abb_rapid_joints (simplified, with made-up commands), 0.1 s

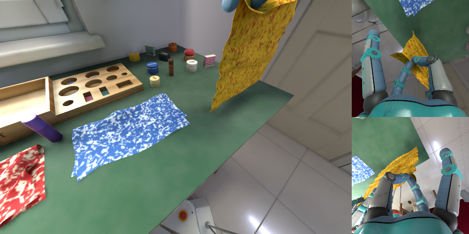R joints 93 73 -79 105 -74 91 11, 442 -301 1009, -7 -2 -100, -76 -64 7, 0, tips 0 -11 121, 76 0 121, 0 0 122, -75 0 122. L joints 99 1 -63 70 -86 96 129, 353 -145 994, -10 -6 -99, 77 63 -11, 0, tips 0 12 120, 79 0 121, 0 1 121, -76 0 122. Torso joints 413. Base. Head -8 48. Camera 155 -11 1003, 66 -9 -74, -14 -99 0
T_ROB_R: MoveAbsJ [92.7,72.5,-79.3,104.6,-73.7,91.0,11.0], v10, fine, tool0;
T_ROB_R: g_MoveTo 0.0;
T_ROB_R: Set_thumb [0.0,-11.2,121.2];
T_ROB_R: Set_index [75.5,0.0,121.4];
T_ROB_R: Set_middle [0.0,0.2,122.2];
T_ROB_R: Set_ring [-75.1,0.0,122.0];
T_ROB_L: MoveAbsJ [98.6,0.7,-62.6,70.1,-86.2,95.7,128.5], v10, fine, tool0;
T_ROB_L: g_MoveTo 0.0;
T_ROB_L: Set_thumb [0.0,12.0,120.3];
T_ROB_L: Set_index [78.6,0.0,121.0];
T_ROB_L: Set_middle [0.0,1.2,121.3];
T_ROB_L: Set_ring [-75.5,0.0,121.6];
Set_torso [412.9];
Set_base [0.0,0.0,0.0];
Set_head [-8.1,47.9];

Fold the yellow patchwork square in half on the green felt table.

T_ROB_R: MoveAbsJ [91.2,72.1,-80.0,104.8,-75.0,89.4,11.0], v80, fine, tool0;
T_ROB_R: Set_thumb [0.0,18.4,96.3];
T_ROB_R: Set_index [75.2,0.0,121.6];
T_ROB_R: Set_middle [0.0,-37.8,72.4];
T_ROB_R: Set_ring [-75.4,0.0,122.3];
T_ROB_L: MoveAbsJ [96.3,0.2,-62.3,70.1,-88.5,95.8,128.1], v100, fine, tool0;
T_ROB_L: Set_thumb [0.0,-15.8,97.0];
T_ROB_L: Set_index [78.3,0.0,121.1];
T_ROB_L: Set_middle [0.0,38.9,73.6];
T_ROB_L: Set_ring [-75.6,0.0,121.5];
Set_torso [417.0];
